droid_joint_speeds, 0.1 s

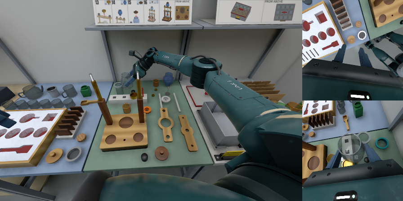R joints 86 22 -94 36 -43 63 -73, 684 -129 914, 22 70 -68, 96 -29 1, 69. L joints 116 61 -101 107 -72 87 -9, 442 258 1027, 11 -16 -98, -82 -57 0, 40. Torso joints 337. Base. Head -23 42. Camera 106 -33 1271, 68 -29 -67, -39 -92 0

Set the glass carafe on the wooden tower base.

[0.01, -0.09, 0.06, 0.10, 0.02, 0.39, -0.31, 0.46, 0.00, 0.00, 0.00, 0.00, 0.00, 0.00, 0.00, 0.64, 0.000, 0.000, 0.000, 0.00, 0.00, 0.00]
